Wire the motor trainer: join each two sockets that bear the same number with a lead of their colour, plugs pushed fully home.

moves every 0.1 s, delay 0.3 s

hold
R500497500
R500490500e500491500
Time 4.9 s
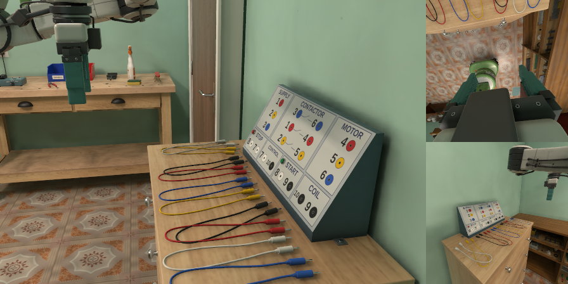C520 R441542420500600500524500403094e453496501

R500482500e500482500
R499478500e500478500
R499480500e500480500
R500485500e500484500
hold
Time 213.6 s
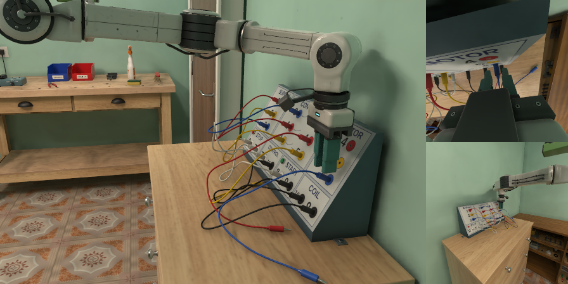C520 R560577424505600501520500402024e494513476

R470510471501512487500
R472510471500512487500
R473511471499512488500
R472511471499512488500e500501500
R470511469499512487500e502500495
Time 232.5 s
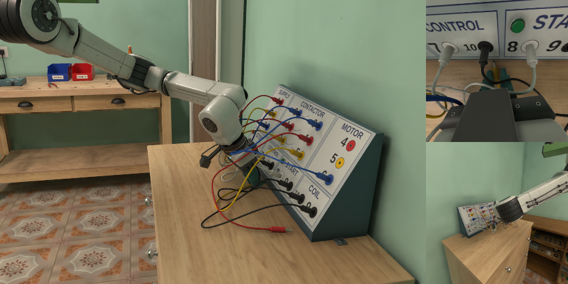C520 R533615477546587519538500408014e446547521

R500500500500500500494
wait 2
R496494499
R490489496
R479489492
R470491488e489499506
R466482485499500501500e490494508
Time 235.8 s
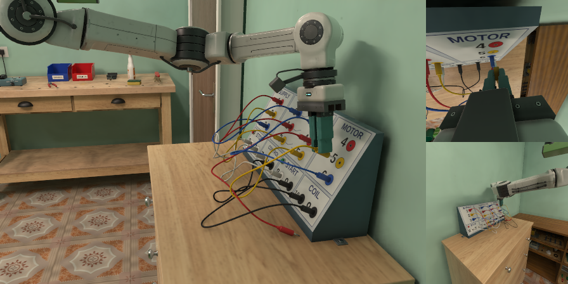C520 R560571425509598481532479408012e489526485

hold
R500500500
hold
hold
hold
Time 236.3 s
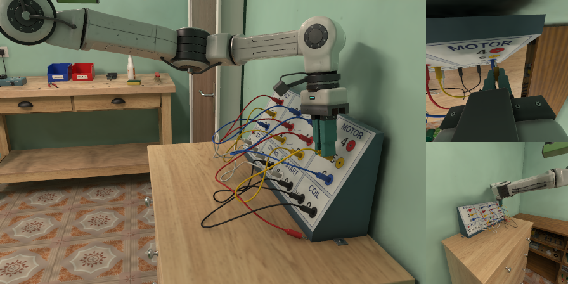C520 R561572426509598481532479408012e489526484

hold
hold
R499499501
hold
hold
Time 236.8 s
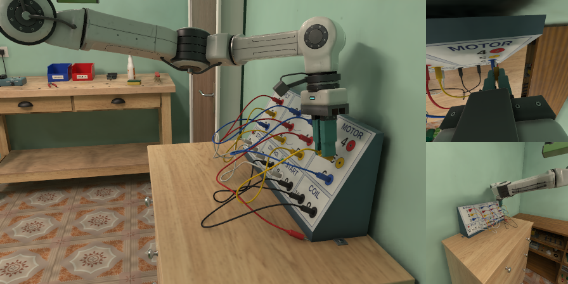C520 R561573426509598481532479408012e489526484

hold
R502501499
R505503500499501500500e502497497
R508504501
R510505503500500500500
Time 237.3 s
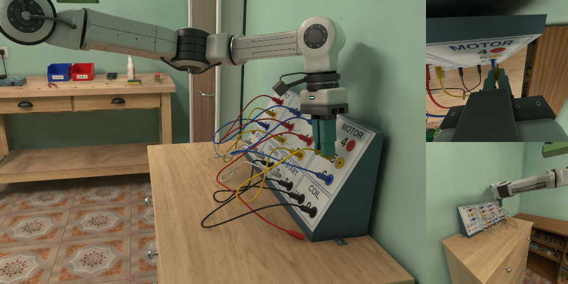C520 R561573426509598481532479408012e489526485

R513507502
R515508503
R512506502
hold
hold
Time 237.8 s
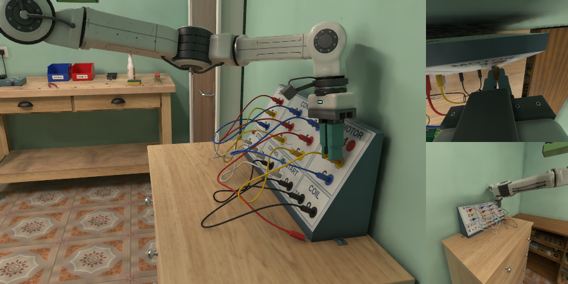C520 R566575427507598480532479408012e491525480

hold
hold
R504502501
R501500500500499497512
R500500500
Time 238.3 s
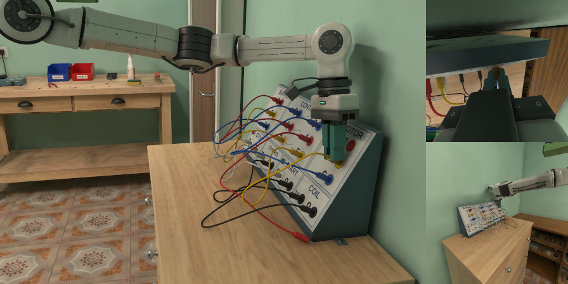C520 R566576427506598480532479408012e491525479

hold
hold
hold
hold
hold
